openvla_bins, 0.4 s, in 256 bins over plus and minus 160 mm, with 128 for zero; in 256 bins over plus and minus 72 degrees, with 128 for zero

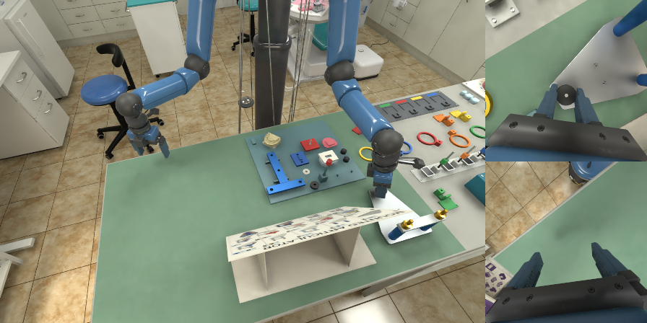R -339 -35 904, 4 62 79, 99 9 -13, 94. L 481 98 823, 31 68 66, -42 72 -55, 35. Base. Camera 761, -4 -62 -79

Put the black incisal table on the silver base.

128 128 128 128 128 128 255 128 125 124 128 128 128 70 128 128 128
